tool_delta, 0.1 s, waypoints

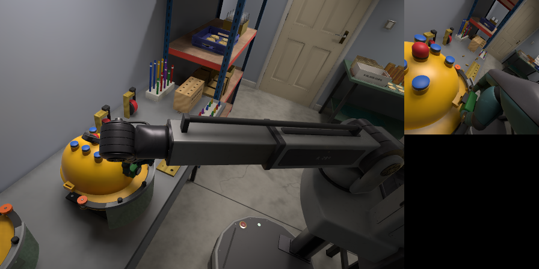R -106 538 442, -10 99 0, 36 4 93, 19, tips 15 17 122, 15 71 123, 7 32 75, -8 29 70, -16 29 62. Base. Camera 782, 12 65 75, 98 -18 0

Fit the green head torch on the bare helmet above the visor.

R501501502500500500486t501521495i503478495m500500500r500500499l501500502 B500500499
